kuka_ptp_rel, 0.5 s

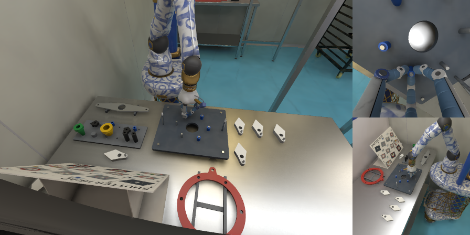R joints -49 23 -16 125 6 32 102, 375 200 55, 5 -3 -100, 29 -96 4, 10, tips 0 -14 146, 11 6 145, -11 6 146. Torso joints 558. Base. Camera 924 245 620, -67 -12 -73, -16 99 -1

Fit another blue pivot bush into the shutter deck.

PTP_REL {A1 -0.11, A2 -0.26, A3 -0.09, A4 -0.09, A5 -0.12, A6 0.34, A7 0.12}
GRIP(15.8)
SET_thumb({thumb_x 0.0, thumb_y -12.8, thumb_z 5.2})
SET_index({index_x 14.6, index_y 7.9, index_z 6.8})
SET_middle({middle_x -14.6, middle_y 8.7, middle_z 7.8})
